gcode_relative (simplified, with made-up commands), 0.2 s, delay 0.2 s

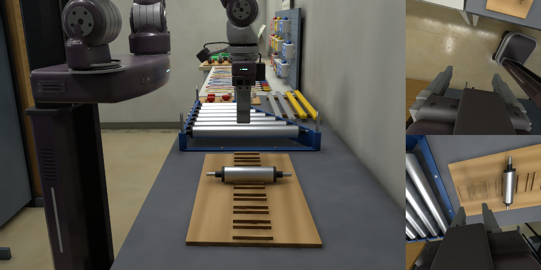R 398 -189 118, -1 1 -100, 12 -99 -1, 40. L -29 560 170, 0 0 -100, 13 -99 0, 94. Base. Camera 489 -1042 325, -20 94 -28, 98 20 -3

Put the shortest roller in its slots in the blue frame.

T1 G91 G1 X7.5 Y-37.1 Z-3.9
